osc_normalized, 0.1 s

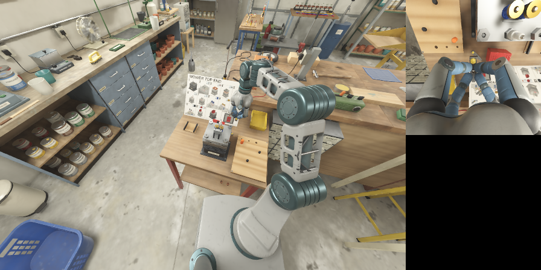R 597 70 203, 1 1 -100, 81 58 1, 15, tips 0 -17 155, 16 0 155, 0 17 155, -16 0 155. Base. Camera 13 175 749, 60 10 -80, 16 -99 0

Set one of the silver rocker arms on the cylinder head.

[-0.115, 0.109, 0.075, -0.002, 0.001, 0.013, 1.00, 0.000, 0.000, 0.000, 0.000, 0.000, 0.000, 0.000, 0.000, 0.000, 0.000, 0.000, 0.000, 0.000, 0.000, 0.000]
